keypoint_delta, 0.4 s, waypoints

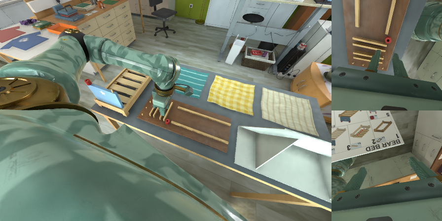R 605 160 20, 10 94 -32, 93 -20 -31, 110. L -5 428 291, -1 100 0, -39 -1 -92, 32. Base. Head 37 56. Camera 545, 0 83 56, 100 0 0

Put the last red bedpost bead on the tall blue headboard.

R499500500 L512569491500501502501500502 B500500500
